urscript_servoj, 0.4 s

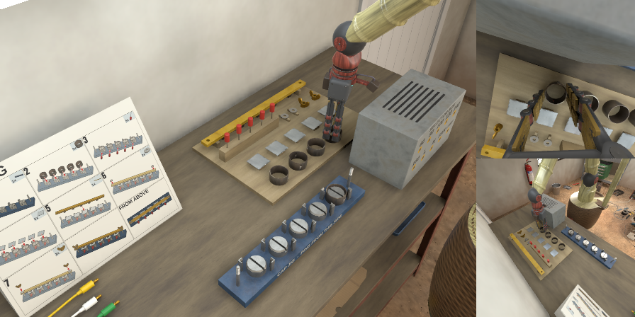R joints -7 16 32 91 0 42 -23, 591 73 899, 1 -1 -100, -51 86 -1, 48. Torso joints 190. Base. Camera -99 910 1740, 60 -44 -67, -59 -81 0
servoj([-0.1300, 0.2708, 0.5518, 1.5849, -0.0075, 0.7251, -0.4000])
rq_move(162)
set_torso([0.190])
set_base([0.000, 0.000, 0.0000])

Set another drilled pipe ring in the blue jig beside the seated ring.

servoj([-0.1329, 0.2507, 0.5401, 1.5913, -0.0081, 0.7507, -0.3968])
rq_move(171)
set_base([0.000, 0.000, 0.0002])
